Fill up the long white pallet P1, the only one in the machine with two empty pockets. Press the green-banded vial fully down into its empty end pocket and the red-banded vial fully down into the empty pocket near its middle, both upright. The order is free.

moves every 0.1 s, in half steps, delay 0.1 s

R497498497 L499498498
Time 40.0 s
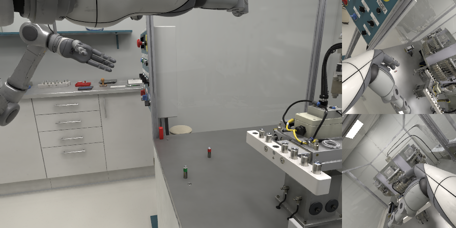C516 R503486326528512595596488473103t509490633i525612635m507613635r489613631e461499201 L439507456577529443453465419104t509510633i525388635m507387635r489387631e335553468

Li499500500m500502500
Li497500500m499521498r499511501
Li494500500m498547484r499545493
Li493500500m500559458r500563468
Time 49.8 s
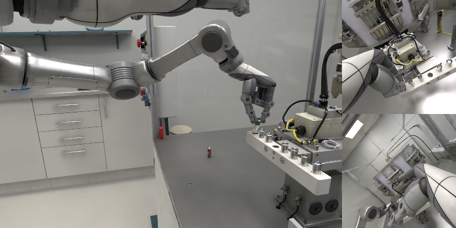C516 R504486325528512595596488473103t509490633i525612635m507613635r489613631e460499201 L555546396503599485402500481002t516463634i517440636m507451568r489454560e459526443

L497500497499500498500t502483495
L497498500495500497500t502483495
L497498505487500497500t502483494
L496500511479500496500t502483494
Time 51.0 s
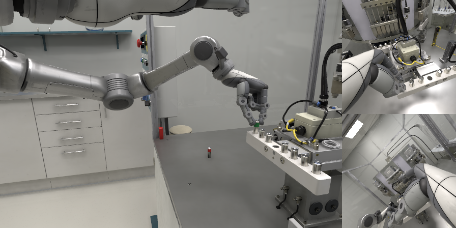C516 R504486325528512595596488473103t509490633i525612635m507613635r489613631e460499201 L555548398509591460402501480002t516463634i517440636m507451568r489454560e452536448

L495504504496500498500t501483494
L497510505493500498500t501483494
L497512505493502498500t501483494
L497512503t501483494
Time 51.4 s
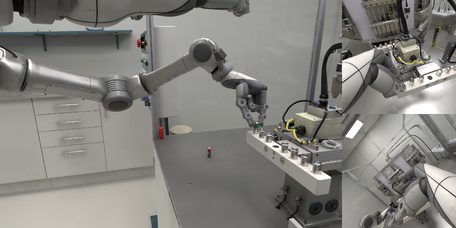C516 R504486325528512595596488473103t509490633i525612635m507613635r489613631e460499201 L555550399509590457402501480002t516463634i517440636m507451568r489454560e451538449

L497510500t501483494e501512492
L497508500t501483494e502510490
L497506500t501483494
Lt501483494
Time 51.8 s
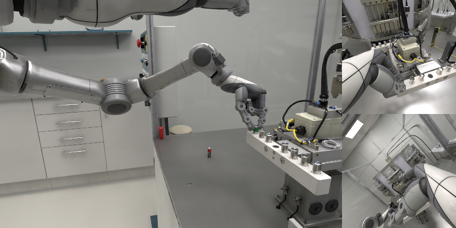C516 R504486325528512595596488473103t509490633i525612635m507613635r489613631e460499201 L555552399510589456402501481002t516463634i517440636m507451568r489454560e450540448

Lt501483494
Lt501483494
Lt501483494
Lt501483495
Lt501487496i502512495
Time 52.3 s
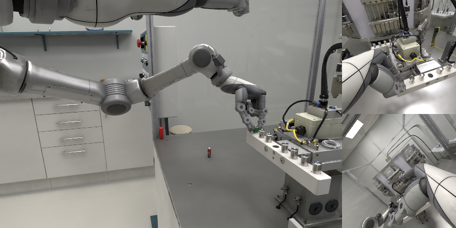C516 R504486325528512595596488473103t509490633i525612635m507613635r489613631e460499201 L555552399510589456402501481002t516463634i517440636m507451568r489454560e450540448

Lt500496499i501504499
L498498501t500500499i500499500
Lt500501500
L497498500
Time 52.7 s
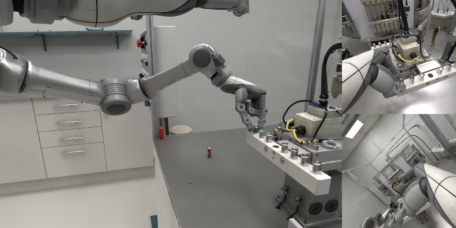C516 R503486325528512595596488473103t509490633i525612635m507613635r489613631e460499201 L555552399510589456402501481003t516464634i517438636m507451568r489454560e450540448

Lt500501500i500499500
L496496501t500502500i500497500
L497486503t499507500i499491500m500501503r500501503
L497474503i499490499m500500505r500502506
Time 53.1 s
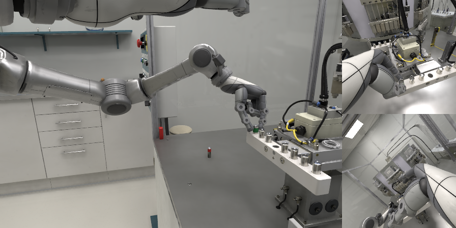C516 R504486325528512595596488473103t509490633i525612635m507613635r489613631e460499201 L555552399510589456402501481006t516466634i517437636m507451568r489454560e450540448

L493456511t499504500i499493500m500501508r501503507
L486446521500498500500t500500501i499498500m500501507r500502507
L468458546500496500500t500498500m500499504r500501505
L453480569500492500500i500501500m500500502e463502543
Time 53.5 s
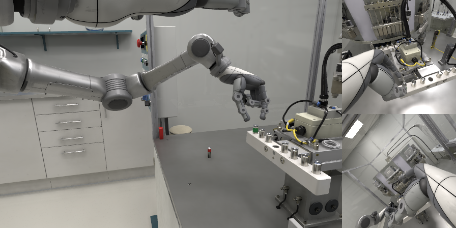C516 R504486325528512595596488473103t509490633i525612635m507613635r489613631e460499201 L554544401510589456402501480016t515472634i516427636m507453575r489457568e451535450

L450504584498486501500m500500502r500500502e450518546
L455524588498482501500m500500502e443522544
L461536588500480500500m500500502e442524539
L465542587500480500500m500500502
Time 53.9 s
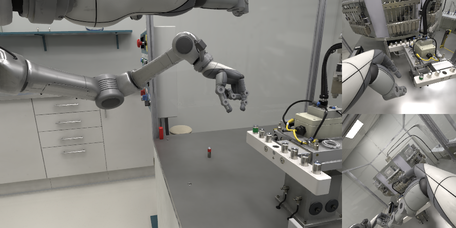C516 R503486325528512595596488473103t509490633i525612635m507613635r489613631e460499200 L544544418514589457404501471013t515470634i516428636m507453578r489457571e439538461

L468546585501480502500
L471544585501478502500
L472546584500478500500
L472548584500480500500e453522518
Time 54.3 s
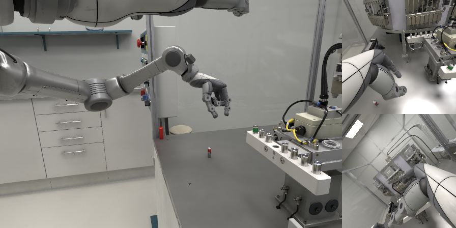C516 R503486325528512595596488474103t509490633i525612635m507613635r489613631e460499201 L537555439521589460411501454013t515470634i516428636m507453580r489457571e423542470

L472548584500480500500e456522512
L474550583500478500500e458520511
L474552583500478500500
L474554580500480500500
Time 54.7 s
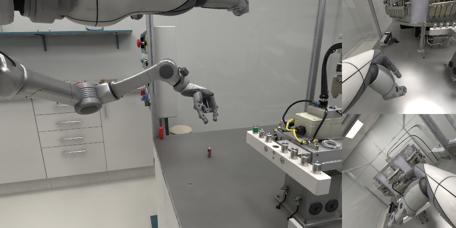C516 R503486326528512595596488473103t509490633i525612635m507613635r489613631e460499201 L533565455527589463418500442013t515470634i516428636m507453580r489457571e415546472

L477556577500478500500
L480560570500478500500
L488564548501484502500e487526490
L496564527503488500500
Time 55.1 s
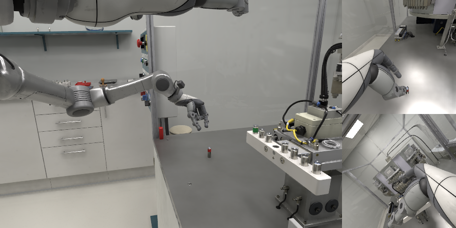C516 R503486326528512595596488473103t509490633i525612635m507613635r489613631e460499201 L528578472532589467428500430013t515470634i516428636m507453580r489457571e407549474

L501550507
L502528496
L501512494
hold
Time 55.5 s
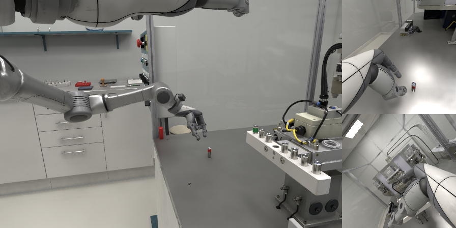C516 R504486326528512595596488473103t509490633i525612635m507613635r489613631e460499201 L528589476533589469432500427013t515470634i516428636m507453580r489457571e406554472

hold
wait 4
L500496497
hold
hold
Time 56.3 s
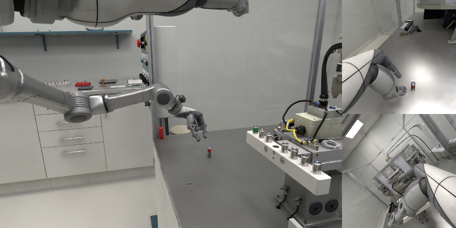C516 R503486326528512595596488473103t509490633i525612635m507613635r489613631e460499201 L529589475533589470432500427013t515470634i516428636m507453580r489457571e407554471

hold
L507512492
L517526483
L524534478
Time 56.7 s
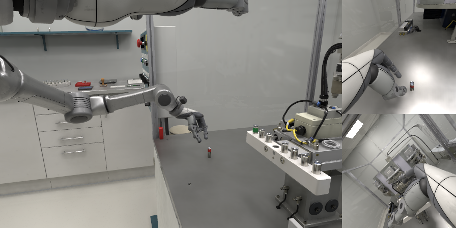C516 R503486326528512595596488473103t509490633i525612635m507613635r489613631e460499201 L531592474533589469432500427013t515470634i516428636m507453580r489457571e409555470

L522534480
L516528482
L510518487
L505510491
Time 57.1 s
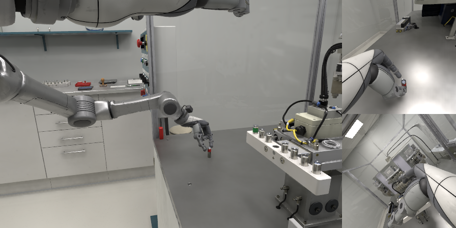C516 R504486326528512595596488473103t509490633i525612635m507613635r489613631e461499201 L535598471533589469432500427013t515470634i516428636m507453580r489457571e412557467

hold
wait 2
L499498498t500497500i500504500
Lt501496500i500506500
Li500506500
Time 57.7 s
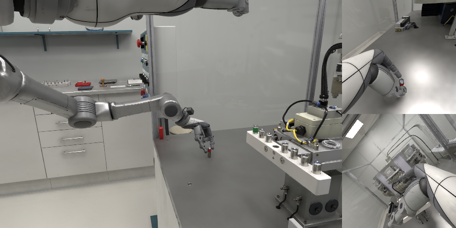C516 R503486325528512595596488473103t509490633i525612635m507613635r489613631e460499201 L535599470533589470432500427012t515469634i516429636m507453580r489457571e413558466

L499498498t501496500i501506500
Lt501496500i501506500
Li501506500
Lt500499500
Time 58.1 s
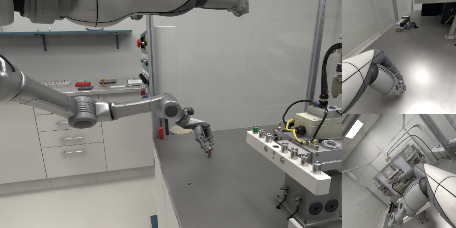C516 R503486325528512595596488473103t509490633i525612635m507613635r489613631e460499201 L535599470533589470432500427004t516465634i517436636m507453580r489457571e413558466

Lt500495498i501507497m500500499r500500499
Lt501488496i502512495m500500497r500500497
L499496498t502482494i503516493m500500496
L499484498t502483494r500500497e506500498
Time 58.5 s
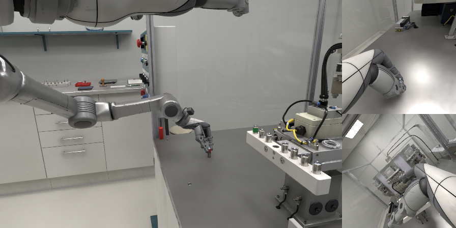C516 R503486325528512595596488473103t509490633i525612635m507613635r489613631e460499201 L535599470533589470432500427002t516464634i518439635m507453579r489457570e413558466

L497466500t501483494m500500497r500500497e507494502
L497442500t502484495m500500497r500500497e508482509
L499420498t501484495m500500497r500500497e511470514
L500406497498504501500t502484495m500500497r500499497e514462517
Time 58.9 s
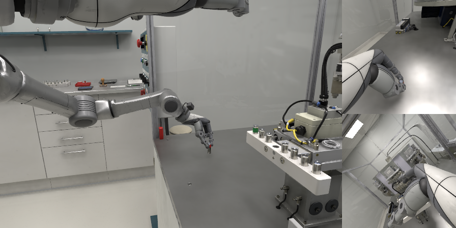C516 R504486326528512595596488473103t509490633i525612635m507613635r489613631e460499201 L535593470533589470432500427001t516463634i519439635m507453575r489457566e413556467

L501396494498510501500t502484495m500500497r500499497e517456517
L501392492500514500500t502484495m500500497r500499497e520454515
L501390492500518500500t502484495m500500497r500499498e521452514
L500394490500520500500e526454510
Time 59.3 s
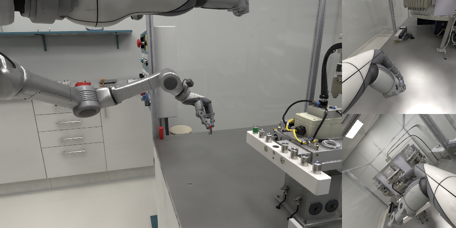C516 R504486326528512595596488473103t509490633i525612635m507613635r489613631e460499201 L536571469531589468428500431001t516463634i519439635m507453571r489456562e416547471

L502394486500520500500t502484495m500499498r500498499
L506396475500520500500
L508402462498520501500
L514418440498520501500
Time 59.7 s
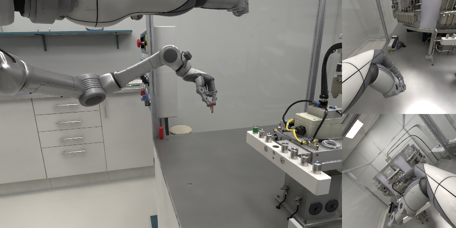C516 R503486326528512595596488473103t509490633i525612635m507613635r489613631e460499201 L536549465526589464418500442001t516463634i519439635m507452568r489454561e421536474

L519436421499520498500e551480477
L523456407499520498500e553490470
L523470402500520500500e552494466
L524482399500520500500e552498463
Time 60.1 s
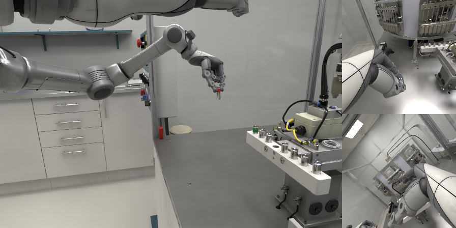C516 R503486326528512595596488473103t509490633i525612635m507613635r489613631e461499201 L540535449520589459411500455001t516463634i519439635m507452568r489454561e431530470

L524492399500520500500e550502460
L524502396500518500500e552504456
L524506396499518498500e548508454
L524508399499520498500e546508452
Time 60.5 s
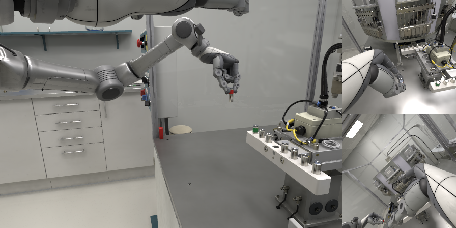C516 R504486325528512595596488473103t509490633i525612635m507613635r489613631e460499201 L546533427514589457405500468001t516463634i519439635m507452568r489454561e441530462

L525508400500518500500e547504450
L524508399504510502500e549498446
L521508398511504501500e547492444
L521506398520502502500
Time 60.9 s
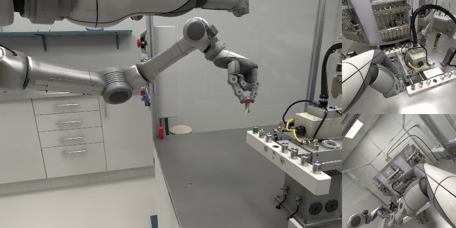C516 R504486325528512595596488473103t509490633i525612635m507613635r489613631e460499201 L552535405508590457402499480001t516463634i519439635m507452568r489454561e451531452

L521506401529500505500
L518506411531498506500
L514506425527498504500
L509504447520500502500e531478447
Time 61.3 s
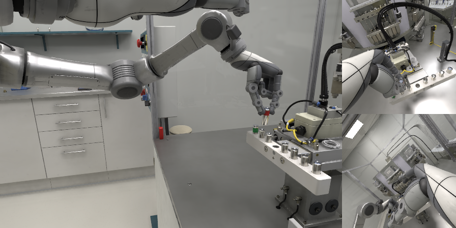C516 R504486325528512595596488473103t509490633i525612635m507613635r489613631e460499201 L557538384504597475402499480001t516463634i519439635m507452568r489454561e463523438

L503502469511500501500e518490465
L498500488506500501500e509494482
L497498500e504498492
hold
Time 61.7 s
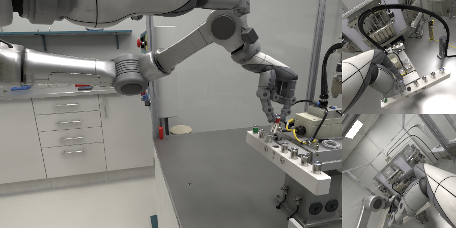C516 R504486325528512595596488473103t509490633i525612635m507613635r489613631e461499201 L558539376503599485402500480001t516463634i519439635m507452568r489454561e467520431

Lt504484494i501515494r500500499
hold
hold
L495498504
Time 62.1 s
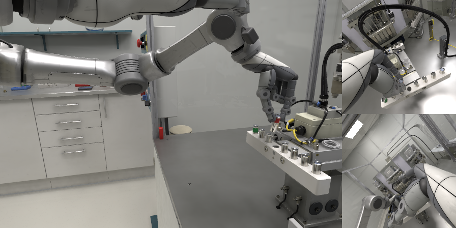C516 R504486325528512595596488473103t509490633i525612635m507613635r489613631e460499201 L558539376503599485402500480001t516463634i517439635m507452568r489454560e467519430

L497500505
hold
hold
hold
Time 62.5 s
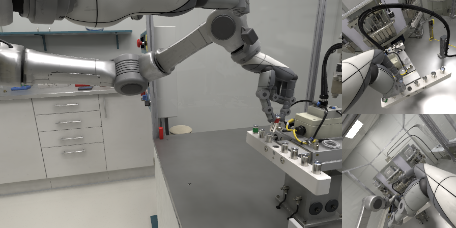C516 R504486325528512595596488473103t509490633i525612635m507613635r489613631e460499201 L558539377503599485402500480001t516463633i517439635m507452568r489454560e467520431

L499506496
L502516490500502497500
L501524489
L500526490
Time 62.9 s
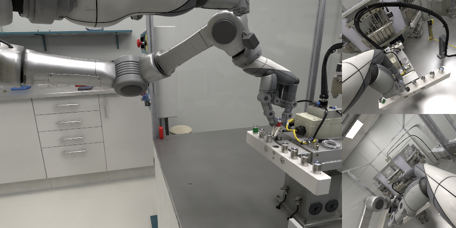C516 R504486325528512595596488473103t509490633i525612635m507613635r489613631e460499201 L559542375504599485402501481001t516463633i517439635m507452568r489454560e467521430

L498522494
L497518500
L497512500
L497508500
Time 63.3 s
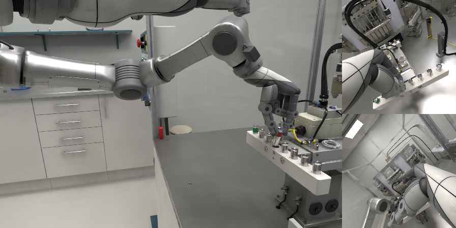C516 R504486325528512595596488473103t509490633i525612635m507613635r489613631e460499201 L559547374504599485402501481001t516463633i517439635m507452568r489454560e467524429

L497504500
L499502498
L497500500494500499500
L497498505487500497500
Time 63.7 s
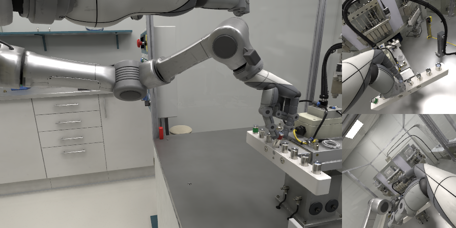C516 R504486325528512595596488473103t509490633i525612635m507613635r489613631e460499201 L559548373504599485402501481001t516463633i517439635m507452568r489454560e467524429

L494500512478500495500e486534514
L493502516472500494500
L494504518471500495500
L495504517473500496500
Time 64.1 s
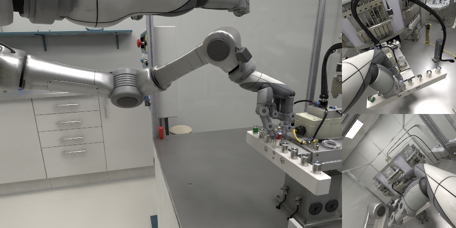C516 R504486325528512595596488473103t509490633i525612635m507613635r489613631e460499201 L559548375507594466402501481001t516463633i517439635m507452568r489454560e462532434

L495502509485500497500
hold
hold
hold
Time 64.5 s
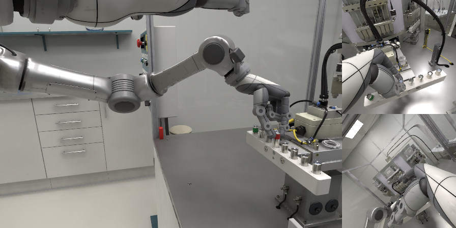C516 R504486325528512595596488473103t509490633i525612635m507613635r489613631e460499200 L559549376509591460402501481001t516463633i517439635m507452568r489454560e460535436

L498504504494500499500
L496510508490500498500
L495514507
L497514503
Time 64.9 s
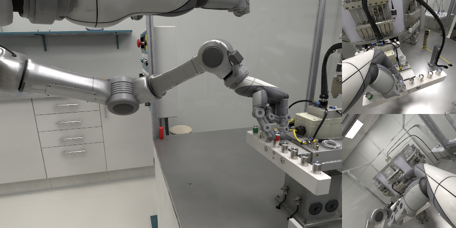C516 R504486325528512595596488473103t509490633i525612635m507613635r489613631e460499201 L559550377509589456402501481001t516463633i517439635m507452568r489454560e459537437

L497510500
L497508500
hold
L497502503
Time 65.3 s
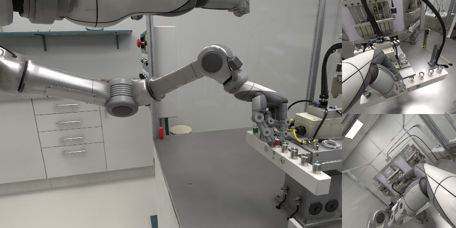C516 R504486325528512595596488473103t509490633i525612635m507613635r489613631e460499201 L559553376509589456402501481001t516463633i517439635m507452568r489454560e458538437

hold
hold
hold
Lt501492498i501508498
L498496501t500499500i500500501
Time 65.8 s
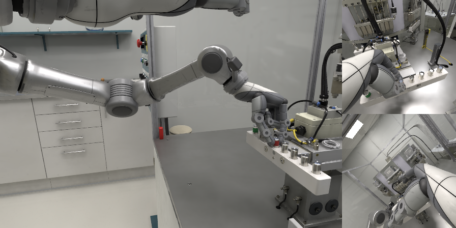C516 R504486325528512595596488473103t509490633i525612635m507613635r489613631e460499201 L559553376510589456402501481001t516463633i517439635m507452568r489454560e458539437

Lt500501500i500499500
hold
L496498501t500501500i500500499
L496496501i500499500
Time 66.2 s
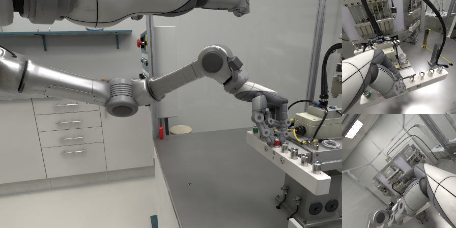C516 R504486325528512595596488473103t509490633i525612635m507613635r489613631e460499201 L559553376509589456402501481004t516465634i517437636m507452568r489454560e458538437

L497488503t499505500i499495500m500500501r500500501
L495476504t499508500i499490499m500500502r500502505
L495460507t499506500i499493499m500501507r500503507e507486497
L490446510t500502500i500496500m500501505r500503507
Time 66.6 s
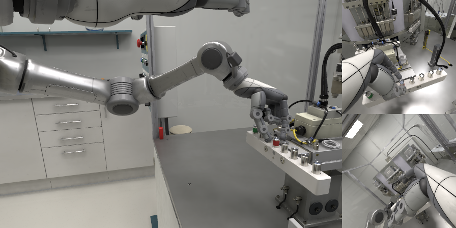C516 R504486325528512595596488473103t509490633i525612635m507613635r489613631e460499201 L558550377509589456402501481013t515470634i516430635m507452570r489455563e459537437

L472440520m500503505r500501506
L454440532m499502504r500500504
L439450542m499501504r500499503
L430462544
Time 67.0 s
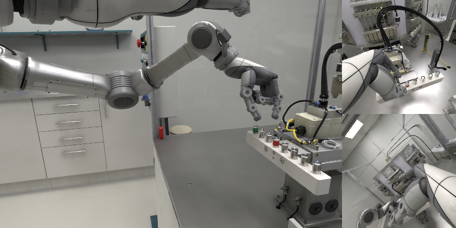C516 R504486325528512595596488474103t509490633i525612635m507613635r489613631e460499201 L552537382510589456402501480013t515471634i517428635m507455576r489457570e458533442

L433474541m500499502r500500501e465506543
L442480536m500499502e469508535
L456486525
L473490514
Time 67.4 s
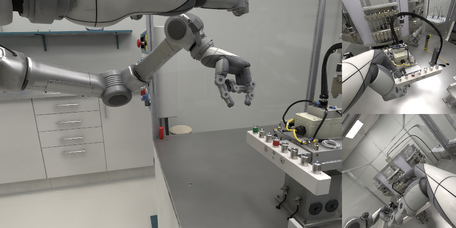C516 R503486325528512595596488473103t509490633i525612635m507613635r489613631e460499200 L539532390510589456402502480014t515471634i517428635m507454579r489457571e450533452

L488494507m500499501
L494498502
hold
hold
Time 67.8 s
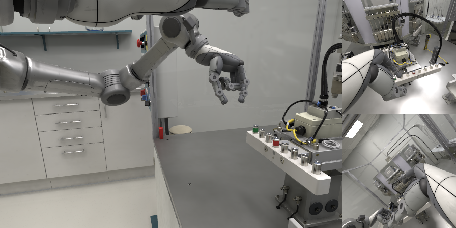C516 R504486325528512595596488473103t509490633i525612635m507613635r489613631e460499201 L537531391510589456402501481014t515471634i517428635m507453580r489457571e448533454

hold
hold
hold
hold
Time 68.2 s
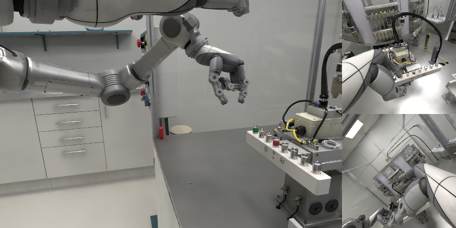C516 R504486325528512595596488473103t509490633i525612635m507613635r489613631e460499201 L537531391509589456402501481014t515471634i517428635m507453580r489457571e448533454

hold
